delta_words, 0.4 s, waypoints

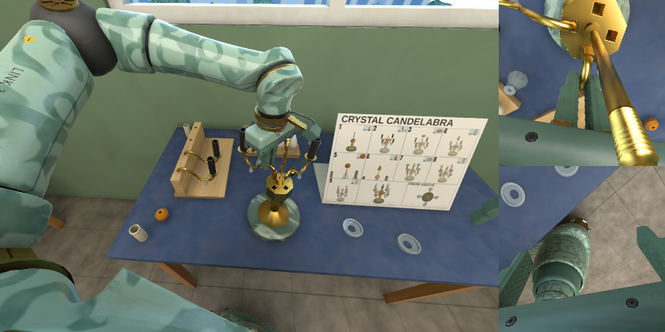R 436 285 110, 0 100 0, 84 0 -54, 110. L 46 341 317, 0 100 -1, -73 0 -69, 8. Base. Head 21 48. Camera 564, 0 74 67, 100 0 0

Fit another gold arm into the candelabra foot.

R right 0 tipaway 0 L down 3 near 1 tipaway 0 close 8 B500500500
